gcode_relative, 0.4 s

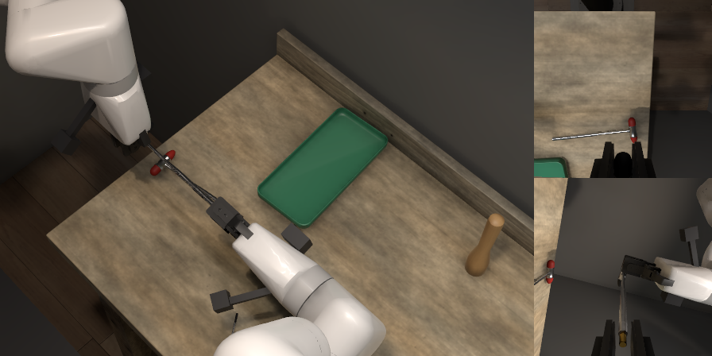R 417 -53 1009, 0 100 2, -28 -2 96, 13. L 395 143 1032, 0 0 -100, 0 100 0, 15. Camera 27 -536 2136, 36 37 -85, 71 -70 0

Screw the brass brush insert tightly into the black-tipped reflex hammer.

T1 G91 G1 X0.7 Y-0.1 Z0.8 A0.3 B-47.7 C-1.1 S13.0
T2 G91 G1 X0.0 Y0.0 Z0.0 A0.0 B0.0 C0.0 S0.0
